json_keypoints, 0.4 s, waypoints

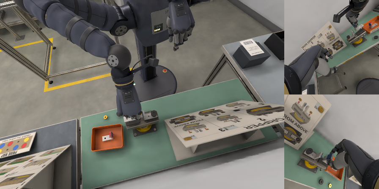R 509 -327 192, -1 -6 -100, 98 -20 0, 9, tips 15 30 124, 15 63 125, 7 45 63, -10 42 56, -22 42 51. L 353 -85 293, 0 0 -100, -98 20 0, 19, tips 15 -23 124, 15 -71 125, 7 -43 74, -10 -41 66, -22 -39 59. Camera 677 -334 668, -43 12 -90, 42 90 -8
{"right": {"points": [510.2, -318.9, 311.7, 494.6, -323.8, 192.0, 523.0, -329.5, 192.0], "thumb": [15.3, 29.8, 123.9], "index": [15.2, 63.0, 125.2], "middle": [6.9, 44.7, 62.5], "ring": [-10.0, 42.2, 56.1], "little": [-21.8, 41.9, 50.7]}, "left": {"points": [353.0, -84.7, 413.5, 333.6, -80.9, 293.5, 372.0, -88.8, 293.4], "thumb": [14.8, -23.0, 123.9], "index": [14.9, -70.9, 125.1], "middle": [6.7, -43.4, 73.8], "ring": [-10.0, -40.5, 65.9], "little": [-21.6, -39.4, 59.2]}}

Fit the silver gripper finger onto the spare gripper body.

{"right": {"points": [511.9, -310.9, 301.5, 500.3, -322.2, 182.2, 520.0, -325.8, 182.3], "thumb": [17.2, 49.0, 118.0], "index": [18.3, 44.6, 118.6], "middle": [6.9, 44.7, 62.4], "ring": [-10.5, 41.7, 56.7], "little": [-21.4, 41.9, 50.6]}, "left": {"points": [353.1, -84.7, 413.4, 333.6, -80.9, 293.5, 372.2, -88.8, 293.4], "thumb": [15.0, -23.1, 123.9], "index": [14.9, -70.7, 125.1], "middle": [6.6, -43.2, 73.4], "ring": [-10.1, -40.6, 66.0], "little": [-21.4, -39.4, 59.2]}}
